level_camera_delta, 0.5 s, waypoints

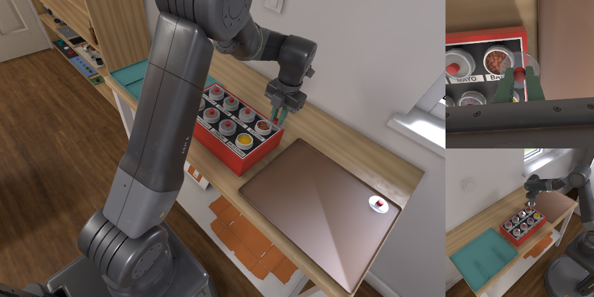R 213 534 574, 0 100 0, 70 0 -72, 16. Base. Camera 689, 5 77 64, 100 -7 0

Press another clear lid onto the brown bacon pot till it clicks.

R471512529500500500492 B500500500
